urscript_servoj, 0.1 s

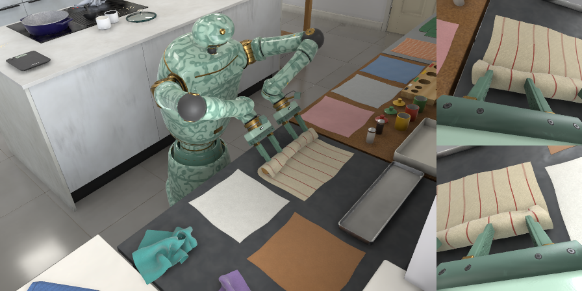R joints 130 25 -119 130 -160 91 88, 553 -93 832, 71 0 -71, 1 -100 0, 60. L joints 130 24 -120 130 -160 92 89, 548 91 830, 70 0 -71, 1 -100 0, 60. Torso joints 143. Base. Camera 1233 -1026 1734, -58 55 -60, 72 69 -6
servoj([2.2700, 0.4416, -2.0845, 2.2605, -2.7984, 1.5950, 1.5356]) # right
rq_move(116) # right
servoj([2.2691, 0.4264, -2.0859, 2.2685, -2.8010, 1.6131, 1.5585]) # left
rq_move(116) # left
set_torso([0.143])
set_base([0.000, 0.000, 0.0000])

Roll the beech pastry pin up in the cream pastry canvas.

servoj([2.2624, 0.4439, -2.0791, 2.2251, -2.7817, 1.5728, 1.5127]) # right
servoj([2.2637, 0.4347, -2.0792, 2.2410, -2.7889, 1.5896, 1.5386]) # left
set_base([0.000, 0.000, 0.0001])
